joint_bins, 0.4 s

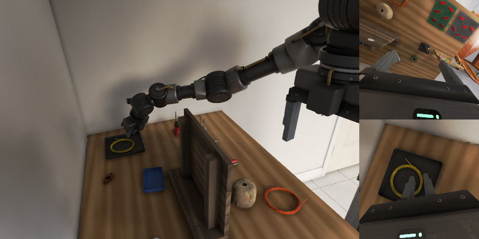R joints 37 46 -5 44 -28 -61 -100, 556 -779 57, 18 -53 -83, -95 -32 0, 22. L joints 144 -8 -131 101 -31 44 -157, 457 -13 378, 0 0 -100, 0 100 0, 110. Torso joints 791. Base. Camera 784 138 597, -41 -78 -47, -87 49 -5

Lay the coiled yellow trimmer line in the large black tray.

122 128 165 169 93 86 138 140 128 128 128 127 128 128 128 255 128 128 128 128
